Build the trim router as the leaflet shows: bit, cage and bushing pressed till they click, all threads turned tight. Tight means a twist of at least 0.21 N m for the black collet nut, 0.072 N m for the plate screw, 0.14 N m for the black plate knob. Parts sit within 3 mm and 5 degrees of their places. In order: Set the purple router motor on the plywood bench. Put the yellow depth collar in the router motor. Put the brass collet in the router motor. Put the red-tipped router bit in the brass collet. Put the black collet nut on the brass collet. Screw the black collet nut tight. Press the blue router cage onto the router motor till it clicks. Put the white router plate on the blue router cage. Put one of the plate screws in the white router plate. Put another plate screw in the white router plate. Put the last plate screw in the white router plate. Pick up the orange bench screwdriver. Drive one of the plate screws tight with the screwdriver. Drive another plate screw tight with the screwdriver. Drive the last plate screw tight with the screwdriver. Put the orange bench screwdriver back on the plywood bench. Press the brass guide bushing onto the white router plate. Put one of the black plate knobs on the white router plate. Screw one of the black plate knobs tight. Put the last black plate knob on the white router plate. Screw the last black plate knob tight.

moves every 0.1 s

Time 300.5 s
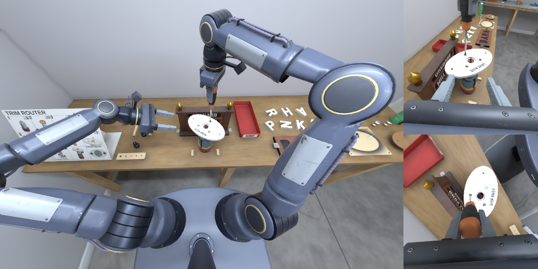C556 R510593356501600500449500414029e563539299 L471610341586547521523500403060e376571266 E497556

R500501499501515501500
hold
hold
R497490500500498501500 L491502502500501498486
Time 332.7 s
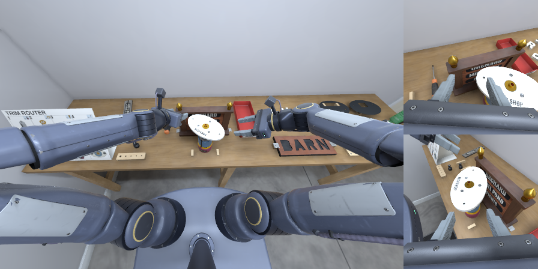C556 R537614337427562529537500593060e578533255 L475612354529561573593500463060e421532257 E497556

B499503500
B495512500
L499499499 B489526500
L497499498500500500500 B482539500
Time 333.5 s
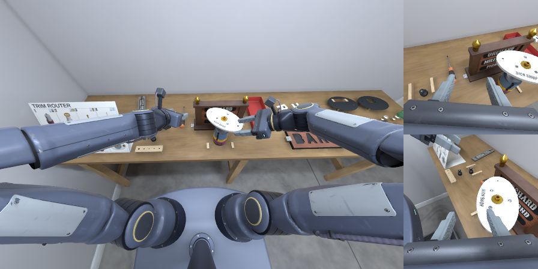C556 R537614337427562529537500593060e578533256 L475612355529561573593500463060e421532258 E497556

B482541501
B488528500
B494513500
hold
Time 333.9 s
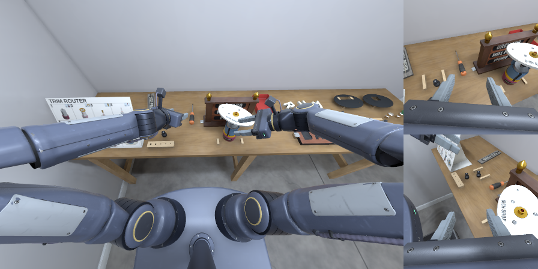C556 R538614337427562529537500593060e580533256 L476612355529561573593500463060e423532258 E497556

hold
hold
hold
hold
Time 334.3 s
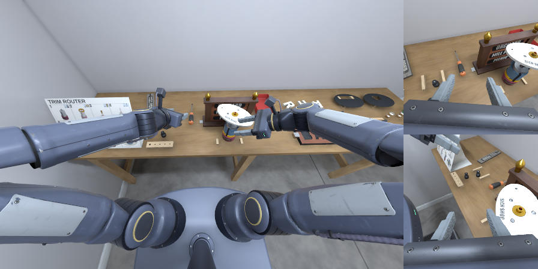C556 R537614337427562529537500593060e578533255 L475612354529561573593500463060e421532258 E497556

hold
hold
R489504499500499500484 L500488499
R476510500500498500500 L499477499
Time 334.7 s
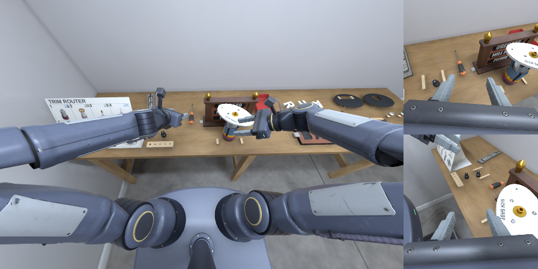C556 R536615337427562529537500593060e578533256 L475610354529562573593500463060e421532256 E497556

R464515501500497501500 L499467499
R459518501501496501500 L499463499
R454520501501495501500 L500464499
R451521502501495501500 L501471498
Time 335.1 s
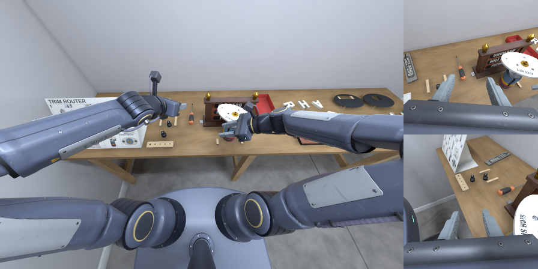C556 R519622337424561525531500595044e577533268 L475596355529561573593500463060e419533249 E497556

R450522503500495501500 L501482499
R449523504500495501500 L500492499
R452524508501496501500
R453525512501496501500
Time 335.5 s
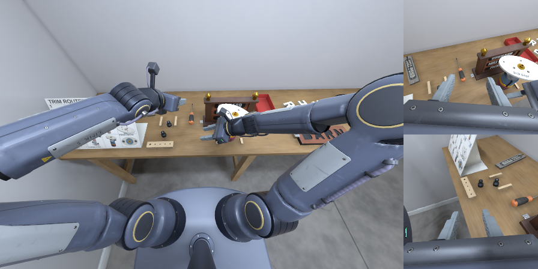C556 R498632340422560519524500597044e572536288 L475591354529561573593500463060e419533247 E497556

R455526516501495501500
R456527519501495502500
R458527521501495502500
R461526523500496501500
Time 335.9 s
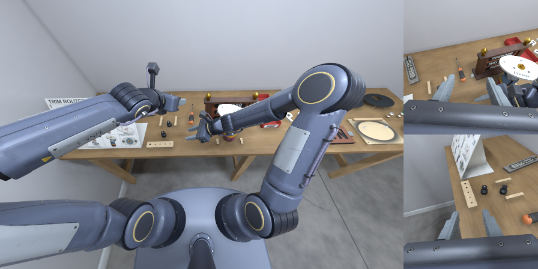C556 R480644347420558514517500599044e563547310 L475592354529561573593500463060e419533247 E497556

R461527524500496501500
R461527524501495501500
R460528525501495501500
R461527525501496502500
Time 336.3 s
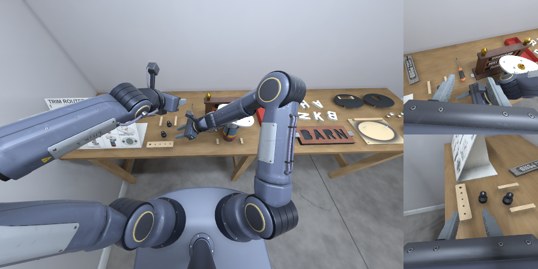C556 R463656357419558508510500600044e550560325 L475592354529561573593500463060e419533247 E497556

R461527524501496502500
R463526523501496501500
R469522520501496501500
R477516515
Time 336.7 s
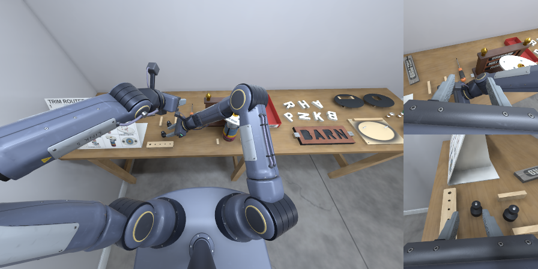C556 R448668366417556503503500600044e536574332 L475592354529561573593500463060e419533246 E497556

R488508509500499500500
R496502503
R500499500
hold
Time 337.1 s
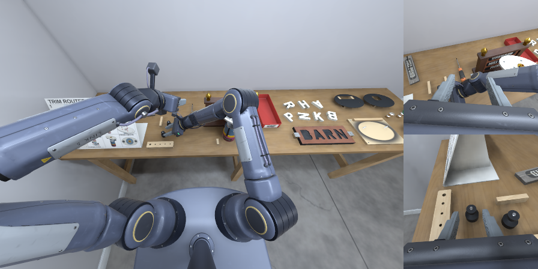C556 R444670368417556502502500600044e532578333 L475592354529561573593500463060e419533246 E497556

hold
hold
R501499500
R502498500
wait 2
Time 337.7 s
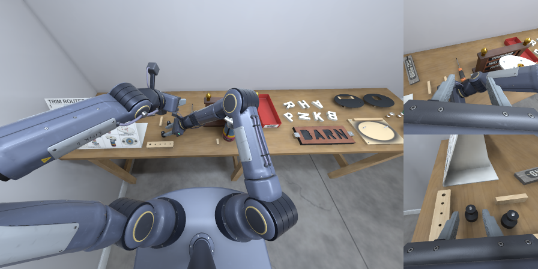C556 R444670369417556502502500600044e532578333 L475592354529561573593500463060e419533246 E497556

hold
R497505499
R494511499
R492515499
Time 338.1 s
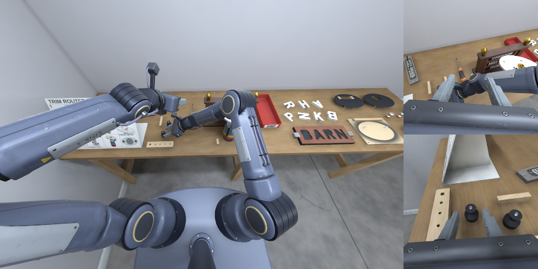C556 R443673369417556502502500600044e531580334 L475592354529561573593500463060e419533247 E497556

R492515500
R492515500
R493513500
R496507499
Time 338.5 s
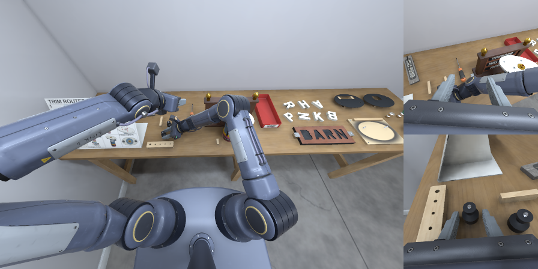C556 R439679369417556502502500600044e528586336 L475592354529561573593500463060e419533246 E497556

hold
hold
R501499499501500500460
R501499499501500500460
R501499499500500501460
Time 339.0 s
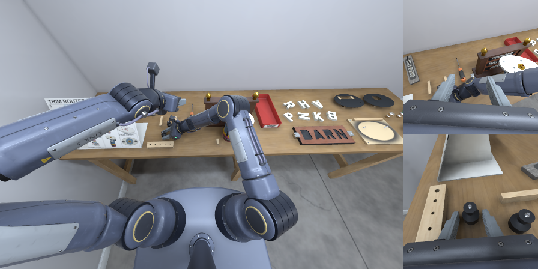C556 R439679369417556502502499600044e528586336 L475592354529561573593500463060e419533246 E497556

hold
R501499499500500500468
hold
hold
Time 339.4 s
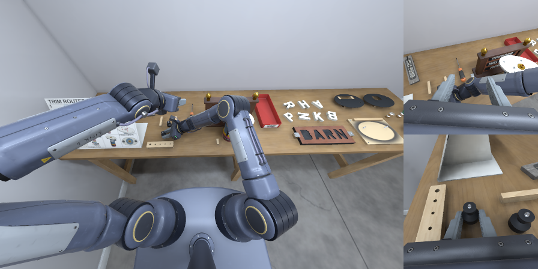C556 R439679369417556502502500600030e528587336 L475592354529561573593500463060e419533246 E497556

hold
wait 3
R502487498
R506475496500502500500e505477493
R517468488500506500500e521467492
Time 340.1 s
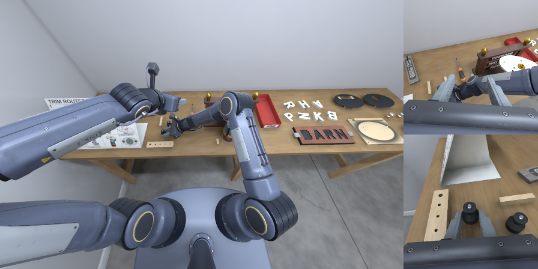C556 R441673368417556504505500600030e529582334 L475592354529561573593500463060e419533246 E497556

R529468480500510501500e541467493
R535469476500511501500
R537470474500512500500
R537473473500511500500e529464478
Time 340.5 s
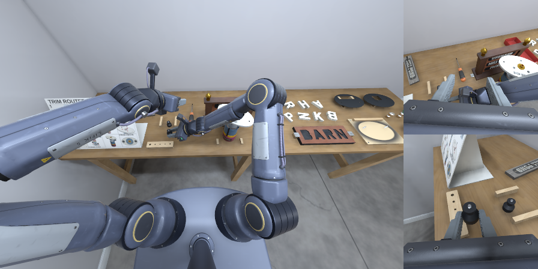C556 R455660358419556518522500598030e548569331 L475592354529561573593500463060e419533246 E497556

R541474474500512500500 L501500499500500500530
R545477477500513500500 L507505502502503499500
R548482480500514500500 L516513506504507497540
R553488484500514500500 L525522512506512496540
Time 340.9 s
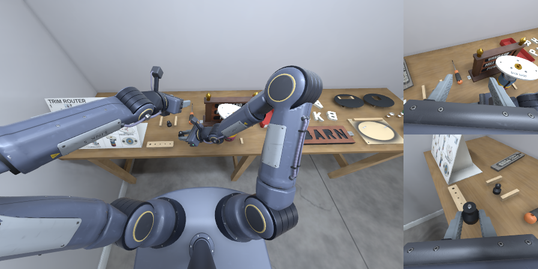C556 R475651349424556533540500592030e553551317 L480595357536558573590499457076e420533250 E497556

R555493487500514500500 L531525514508515495536
R557496488500514500500 L533528514509516494500
R557497488500513500500 L533529512509516493500
R557497489500513500500 L533529509508517493500
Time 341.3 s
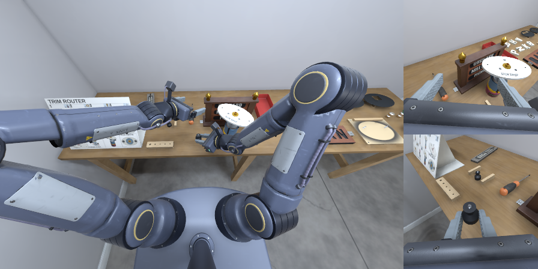C556 R499650344432556547557500582030e562544306 L493607362557545569578498437104e423533268 E497556

R557498489500513500500 L532531508508517493500
R556498490500513500500 L530531505507516492500
R556498490500513500500 L529532503507516491500
R558497490500513500500 L529533500506516491500
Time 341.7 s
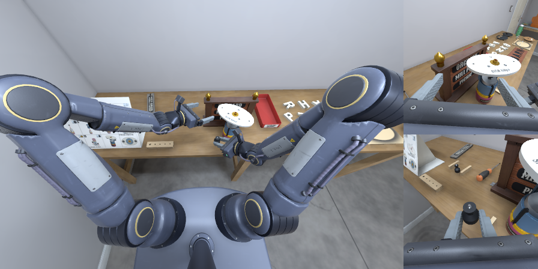C556 R522649340442556559571500570030e573540297 L506621365576531556560498420104e424542292 E497556

R558497491500513500500 L528534499506516490500
R558495496500514500500 L528535498505516490500
R557493501500514500500 L526534498505516491500
R556490509500513500500 L526534498505516491500
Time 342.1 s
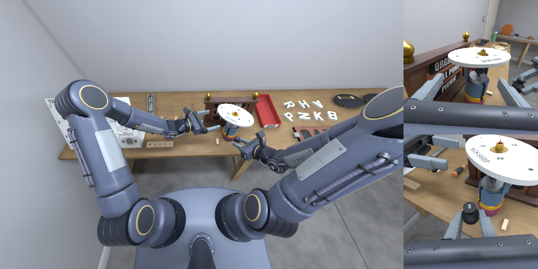C556 R547646339455556570584500554030e580538284 L518636365591516538539497408104e426560315 E497556

R554488515500513500500 L526535498505516491500
R543488516501511500500 L526534499504514492500
R533490513501509500500 L526534501504511494500e522547528
R519494507 L524529503502506496500
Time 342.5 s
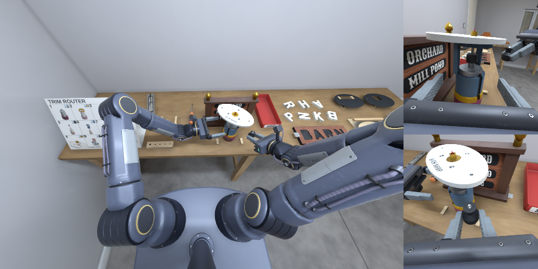C556 R563643345465555576591500542030e581536276 L529651365598504521521500402104e432581329 E497556

R508497503500502499500 L520522504
L512513503500500500500
hold
hold
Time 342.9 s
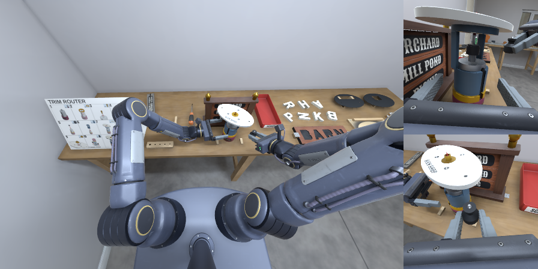C556 R564643346466556576591500541030e581536275 L533656366598503521521500402104e437589333 E497556

hold
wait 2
R498499499
R497499498 L499499500
hold
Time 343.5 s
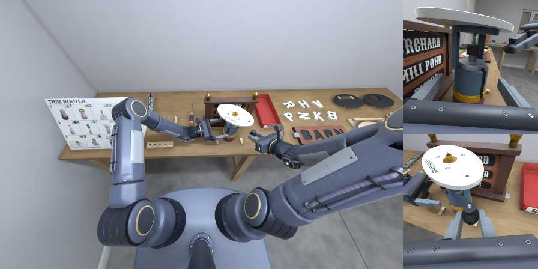C556 R564643345466556576591500541030e581536275 L533655366598504521521500402104e436589332 E497556

R499499499 L499499499
hold
L500499499
L506499501
L515499502
L523500504
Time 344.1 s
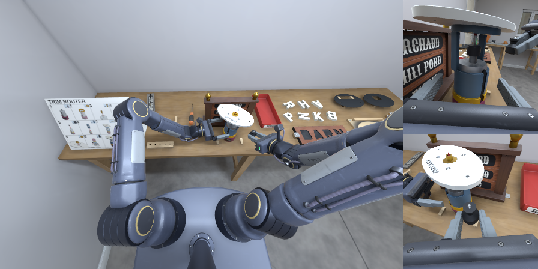C556 R564642346466556576591499541030e581536275 L536656367598504521521500402104e438589333 E497556

L527500505
L526500505
L522499504
L512499501
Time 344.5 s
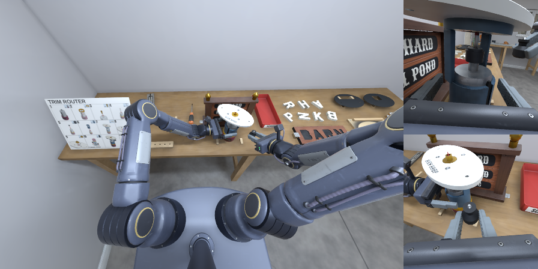C556 R563643345466556576591500541030e581536275 L547656369598504521521499402104e445592334 E497556

L504499500
hold
L499499499501500500460
L499500499501500500460
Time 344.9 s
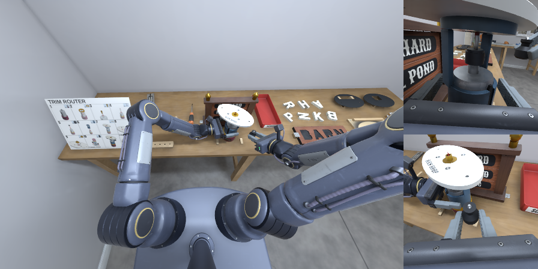C556 R564643345466556576591500541030e581536275 L548656370598504521521500402104e446593334 E497556

L499500499500500500460
hold
L499499499500500500460
L499499499500500500460
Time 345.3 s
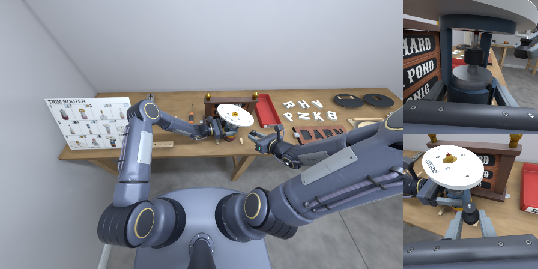C556 R564642346466556576591500541030e581536275 L548656370598504520521500402077e446593335 E497556

L499499500500500500490
L499499500500500500490
L499500500500500500490
hold
L499501500
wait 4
R496499506
R493498513
R490498519
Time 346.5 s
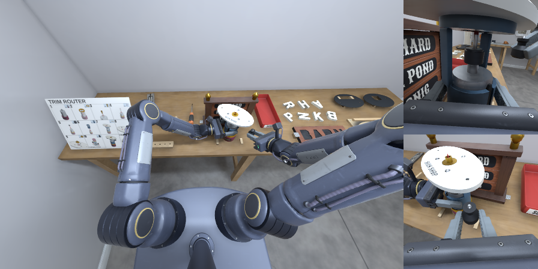C556 R562642348466556576591500541030e581536277 L548656370598504520520500402077e446593335 E497556

R490497520
R490498518
R491497516500500500500
R495496509
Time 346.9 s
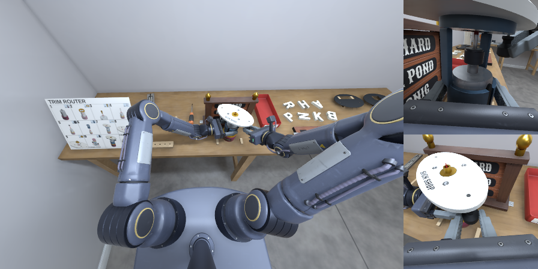C556 R558642356466556576591500541030e580537281 L548656370598504520520500402077e447593335 E497556

R498494503
R500495498
R500495498500499500500
R499497499500493500500
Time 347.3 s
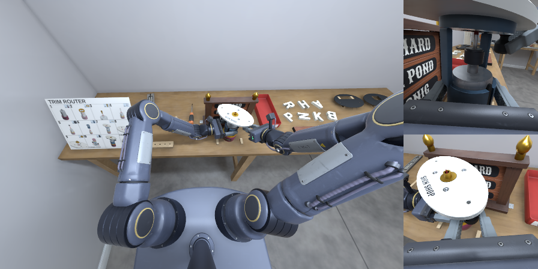C556 R558640357466556575591500542030e580536280 L548656370598504520520500402077e447593335 E497556

R499497499501486500500
R500497499501482500500
R500497499501482500500
R499497499501482500500
